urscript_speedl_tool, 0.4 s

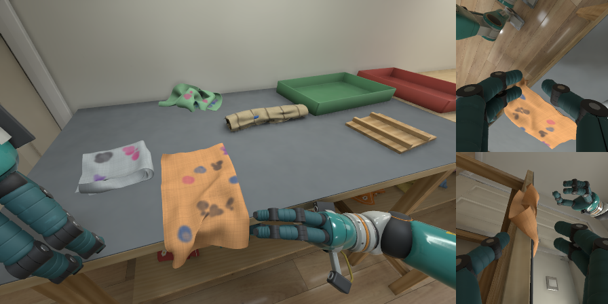R 50 283 165, -100 -10 0, 9 -91 -41, 55, tips 0 -37 145, 12 36 147, -12 35 146. L -158 191 96, 28 96 -2, -74 23 63, 24, tips 0 21 146, 12 -20 147, -12 -20 146. Base. Head -15 38. Camera 274, 0 62 79, 100 0 0

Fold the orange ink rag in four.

speedl(in_tool([0.027, 0.003, 0.091, 0.00, 0.00, 0.01]), a=5) # right
rq_move(142) # right
set_thumb([0.000, 0.000, 0.000]) # right
set_index([0.000, 0.000, 0.000]) # right
set_middle([0.000, 0.000, 0.000]) # right
speedl(in_tool([0.000, 0.000, 0.000, 0.00, 0.00, 0.00]), a=5) # left
rq_move(206) # left
set_thumb([0.000, 0.000, 0.000]) # left
set_index([0.000, 0.000, 0.000]) # left
set_middle([0.000, 0.000, 0.000]) # left
set_base([0.000, 0.000, 0.000])
set_head([0.00, 0.00])
